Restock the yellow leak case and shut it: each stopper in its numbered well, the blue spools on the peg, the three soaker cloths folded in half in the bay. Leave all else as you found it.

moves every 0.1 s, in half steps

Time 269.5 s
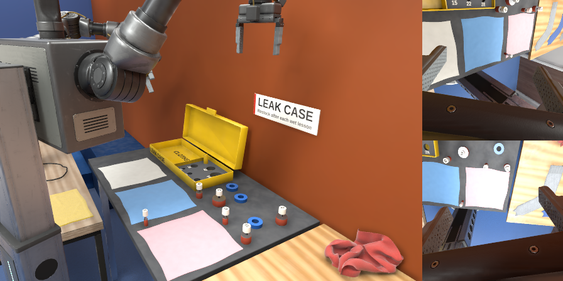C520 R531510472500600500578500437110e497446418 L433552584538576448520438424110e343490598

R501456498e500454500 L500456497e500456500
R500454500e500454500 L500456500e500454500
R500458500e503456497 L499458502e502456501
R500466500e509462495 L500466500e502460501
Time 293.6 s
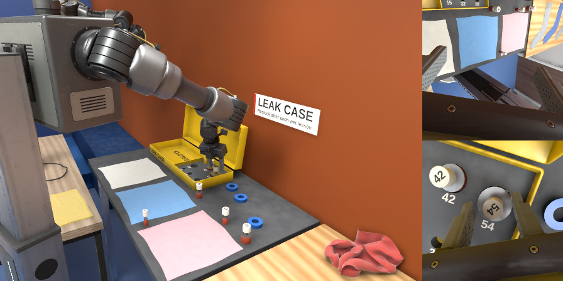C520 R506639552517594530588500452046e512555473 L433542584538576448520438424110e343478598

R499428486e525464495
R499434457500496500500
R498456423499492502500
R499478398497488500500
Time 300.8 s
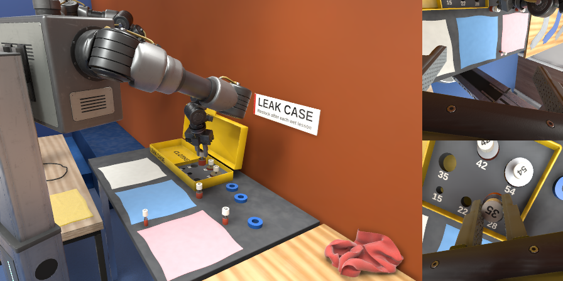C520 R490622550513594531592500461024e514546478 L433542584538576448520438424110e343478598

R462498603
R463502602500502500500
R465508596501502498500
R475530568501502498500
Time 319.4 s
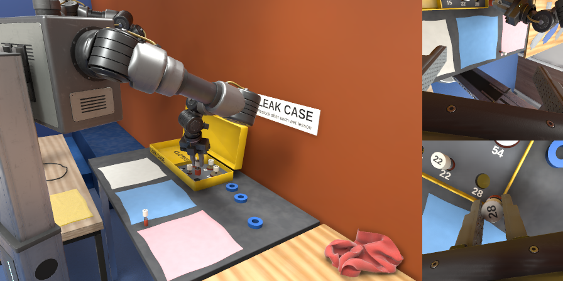C520 R486625529512594531594500466024e521549465 L433542584538576448520438424110e343478598

R492522569
R496538546
R499544520
R501540506
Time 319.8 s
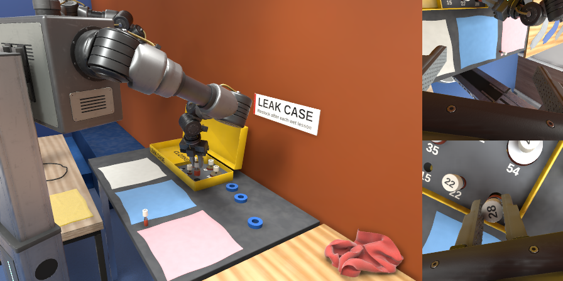C520 R485632540512594531594500465024e515552471 L433542584538576448520438424110e343478598

R501530498
R500520497
R498508499
hold
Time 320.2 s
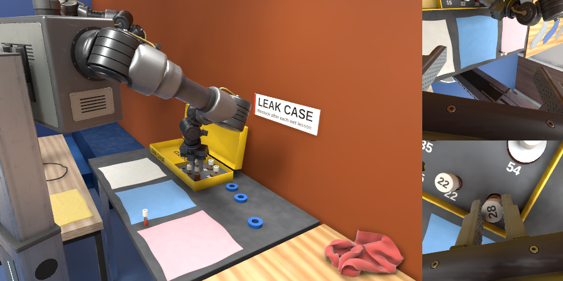C520 R485636540512594532594500465024e514555470 L433542584538576448520438424110e343478598

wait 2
R500502500
hold
R500506500e500496503
R500508500
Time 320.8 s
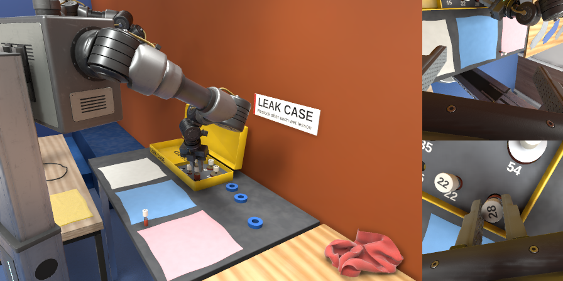C520 R485636540512594532594500465024e514555470 L433542584538576448520438424110e343478598

R500510500
R500512500
R500514500
R500516500
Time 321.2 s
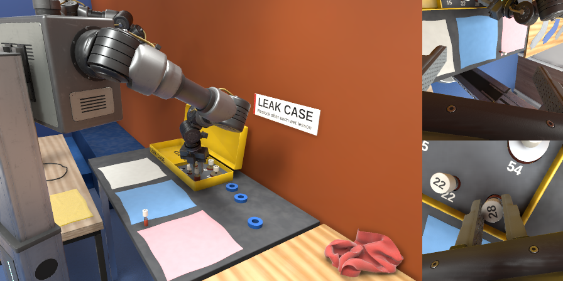C520 R485639540512594532594500465024e514556470 L433542584538576448520438424110e343478598

R498514499
R498512499
R500508500
R500506500
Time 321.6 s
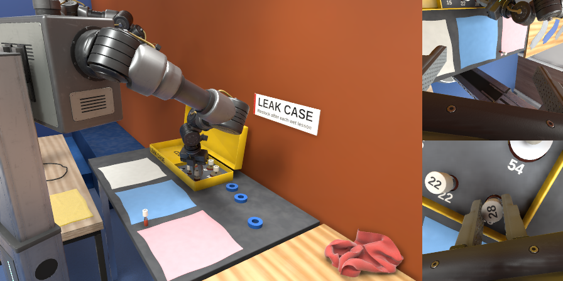C520 R485642540512594532594500465024e513557470 L433542584538576448520438424110e343478598

R500504500
hold
hold
R500502500500502500520
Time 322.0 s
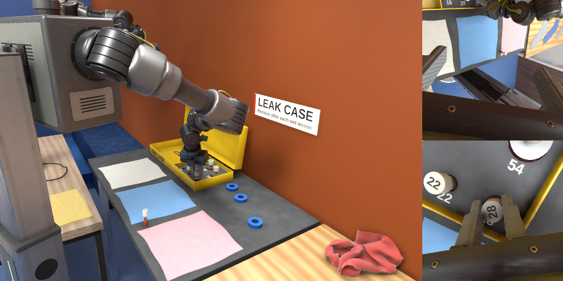C520 R485642540512594532594500465024e513557470 L433542584538576448520438424110e343478598

hold
R500500500500500500500
hold
hold
hold
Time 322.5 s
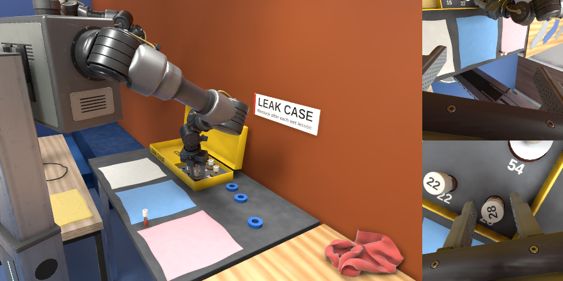C520 R485642540512594532593500465044e513557470 L433542584538576448520438424110e343478598

R500482500
R501464498
R499440494500496500500
R494430482500490500500
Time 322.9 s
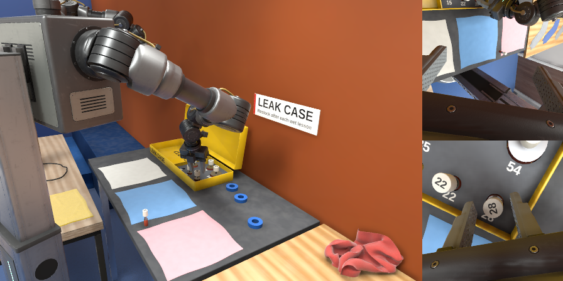C520 R485638540512594532594500465044e515555470 L433542584538576448520438424110e343478598

R488444464500480500500e530466483
R482472446500470500500
R480492437500462500500
R478498432500460500500
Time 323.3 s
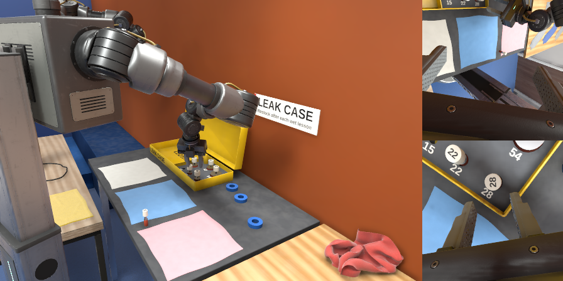C520 R482628531506594534599500483044e521550464 L433542584538576448520438424110e343478598

R480498434499460502500
R480500434499460502500
R478500435500460500500
R477500434500462500500
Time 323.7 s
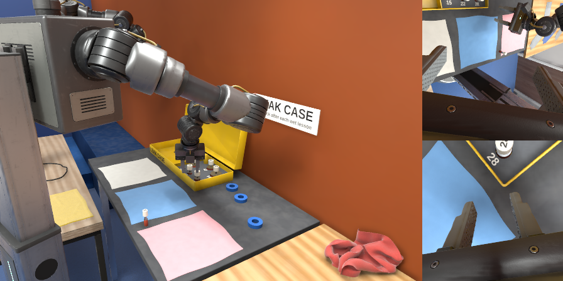C520 R478628519497594534600500507044e525550452 L433542584538576448520438424110e343478598

R477498434500462500500
R478500432499460502500
R478500432499460502500e514492449
R478500432500462500500e511490452
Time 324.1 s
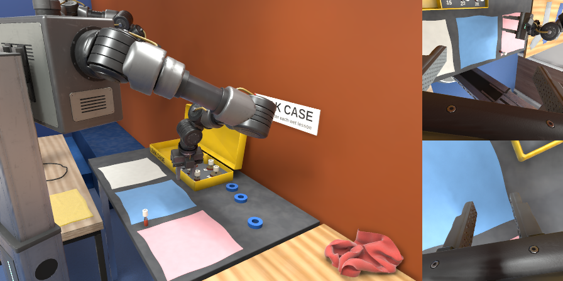C520 R473628504487594532593500537044e528550441 L433542584538576448520438424110e343478598

R471500432500462500500
R463504428500462500500
R453506425500462500500
R444508420500460500500
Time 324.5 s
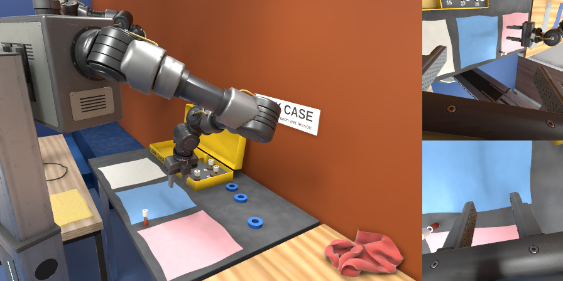C520 R467628490480594528580499559044e529550433 L433542584538576448520438424110e343478598

R440510419499460502500
R441508420499462502500
R443508424500464500500
R448508431500466500500
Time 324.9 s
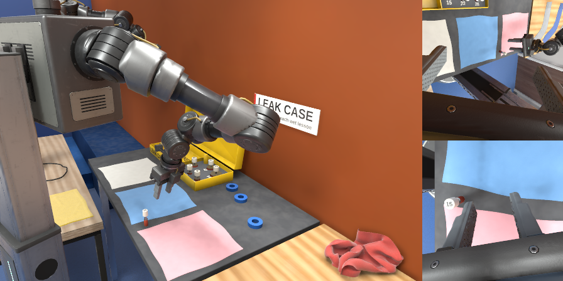C520 R455630475473594521562500579044e526554427 L433542584538576448520438424110e343478598

R456508443500472500500
R464506452500478500500
R474504463500482500500e494510498
R480502473499486502500e499504502
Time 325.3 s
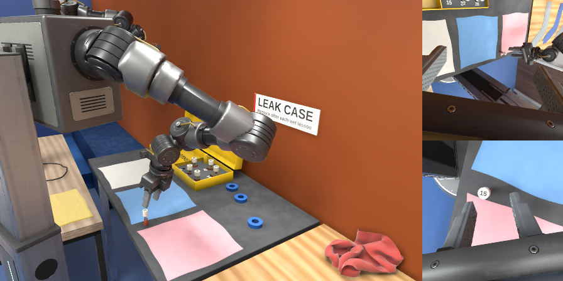C520 R447631465470594517548500588044e524558424 L433542584538576448520438424110e343478598

R492502488
hold
R500500500
hold
hold
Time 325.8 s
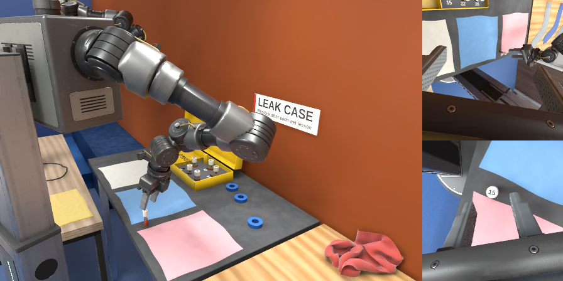C520 R446631463469594515545500589044e524558424 L433542584538576448520438424110e343478598

R496512502500500500494
R492526504
R489538504
R489540504501500498496
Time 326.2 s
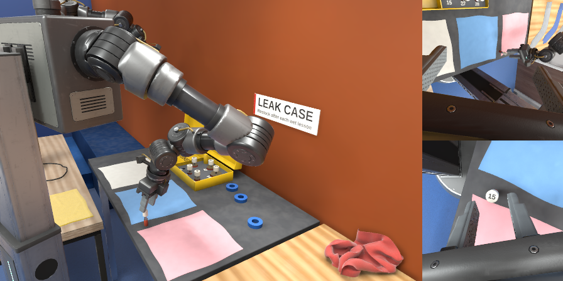C520 R445636464469594515545500589038e522561423 L433542584538576448520438424110e343478598

R488538505
R489532507
R493522505
R496514502
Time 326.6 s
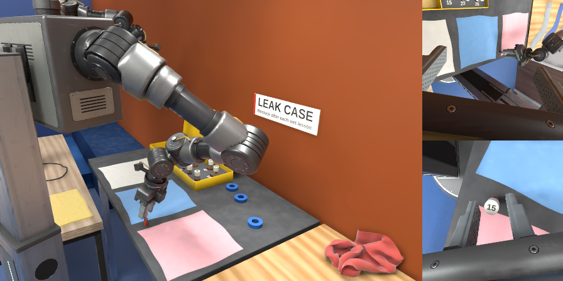C520 R443642465470594516545500589034e519566422 L433542584538576448520438424110e343478598

hold
hold
hold
R500500500500500500495
hold
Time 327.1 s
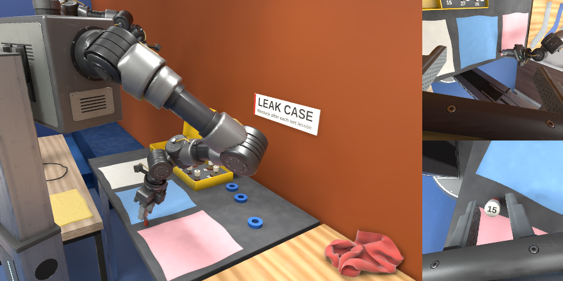C520 R443643465470594516545500589034e519566422 L433542584538576448520438424110e343478598

hold
hold
R500500500500500500495
hold
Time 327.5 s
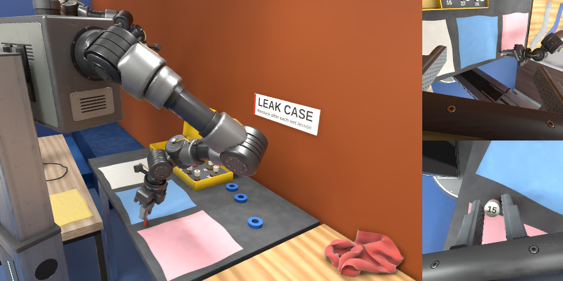C520 R443643465470594516545500589024e519566422 L433542584538576448520438424110e343478598

R500500500500500500495
hold
R500500500500500500495
hold
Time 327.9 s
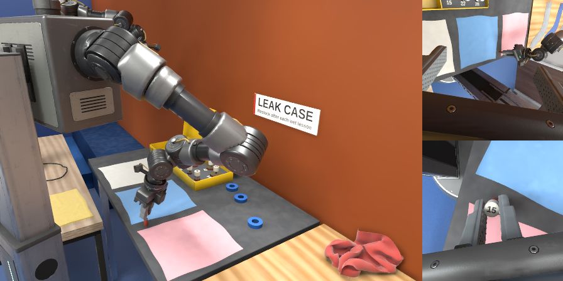C520 R443643465469594516545500589016e519566422 L433542584538576448520438424110e343478598

hold
R500500500500500500495
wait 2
R500482500
R500462500
R499436502
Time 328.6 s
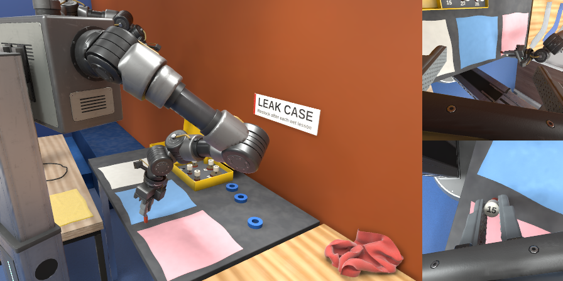C520 R443640465469594516545500589016e520565423 L433542584538576448520438424110e343478598

R501424506500502500500
R509420523498510499500
R520432548497518500500
R528456575497528500500
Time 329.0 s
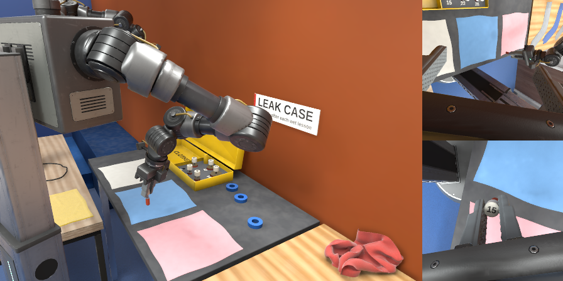C520 R445624471471594518552500585016e525557437 L433542584538576448520438424110e343478598

R534480591499534502500e511458559
R538494599500538500500e506466549
R541498601501540498500e503472547
R541496601501540498500
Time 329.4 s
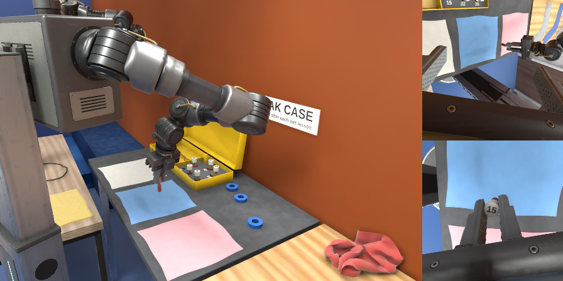C520 R453623490477594525573500569016e526550448 L433542584538576448520438424110e343478598

R538496599500540500500
R535496599500540500500
R529498597500538500500
R523500594501538498500
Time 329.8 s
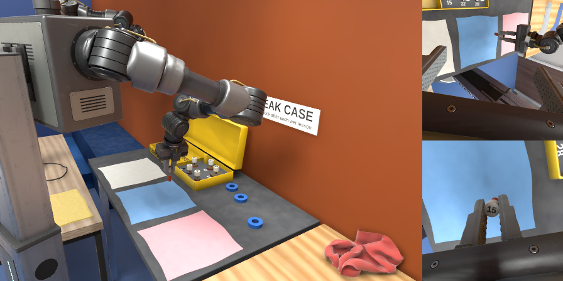C520 R459622510484594530588501547016e524547458 L433542584538576448520438424110e343478598

R517500592501538498500
R513500591501538498500
R512500593501540498500
R512500593502540501500
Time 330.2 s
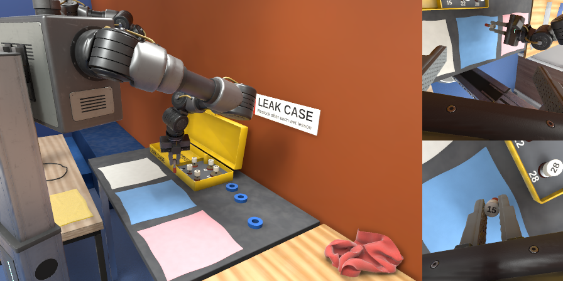C520 R462622526492594533597500525016e519546470 L433542584538576448520438424110e343478598

R513502591502538501500e465490562
R514502590500538500500e462490562
R513500591501538498500
R513500591501540498500
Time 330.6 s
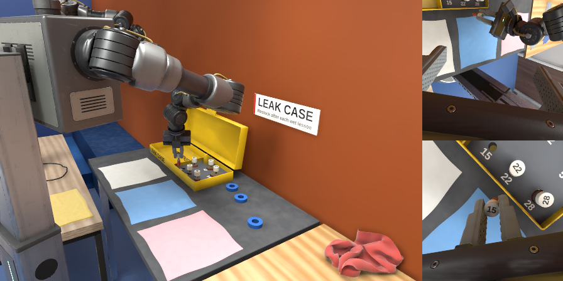C520 R465623546501594534600500495016e511545483 L433542584538576448520438424110e343478598

R514500590501538498500
R513502588500538500500
R514506584500536500500
R509528564501530498500
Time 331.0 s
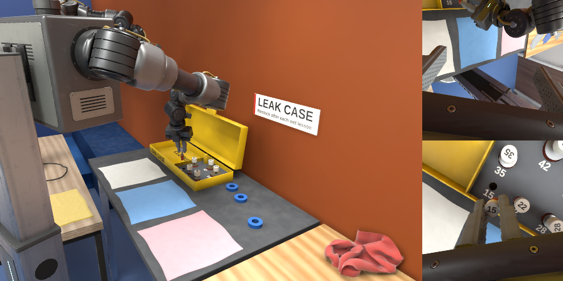C520 R467624564510594532595500470016e500545494 L433542584538576448520438424110e343478598

R507548542501518498500
R503556518501508498500e472524508
R503548505e486516501
R500536497e493516496
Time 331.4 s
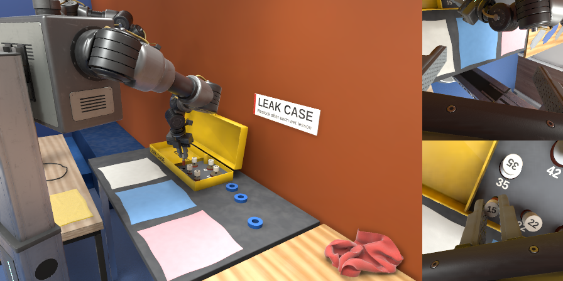C520 R468634567512594532593500464016e494548497 L433542584538576448520438424110e343478598

R500522497
R500510500
R500504500500500500500
hold
hold
